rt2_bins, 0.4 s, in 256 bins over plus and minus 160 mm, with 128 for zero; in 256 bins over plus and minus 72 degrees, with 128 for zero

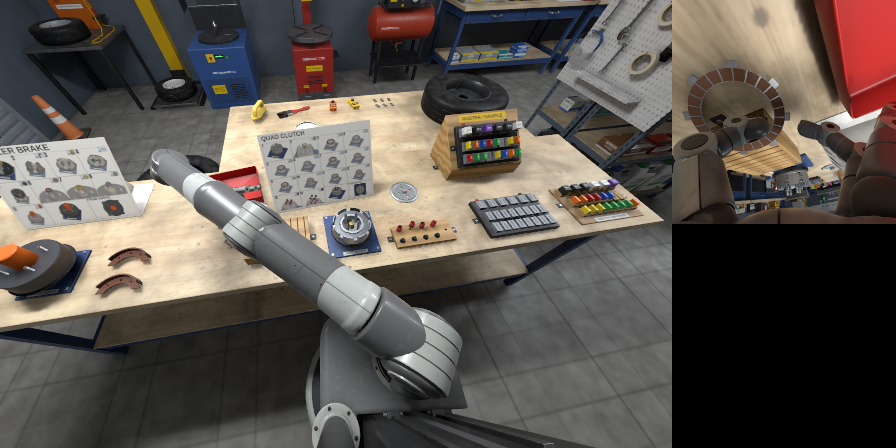R 554 486 54, 5 -44 -90, 94 -28 19, 33, tips 0 -30 158, 30 122 159, 0 27 160, -30 122 160. Camera 12 154 745, 58 -2 -82, -4 -100 0

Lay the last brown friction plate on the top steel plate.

0 129 124 116 128 128 129 199 128 128 128 128 128 128 128 128 128 128 128 128
